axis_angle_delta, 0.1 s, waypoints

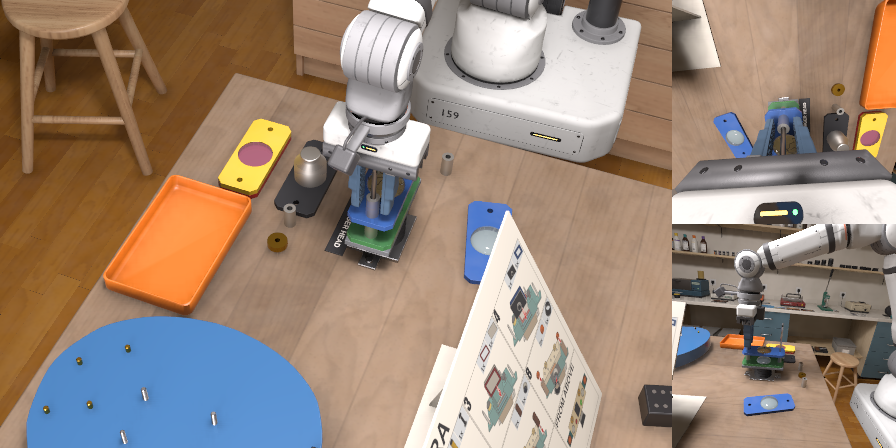R 560 -55 123, 1 0 -100, -4 -100 0, 26. Camera 1325 142 1011, -61 -19 -76, -32 95 2

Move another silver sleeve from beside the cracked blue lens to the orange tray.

position: 0.0 0.0 -0.1; rotation: -0.43 -0.15 -0.89 0.5; gripper: 0.0
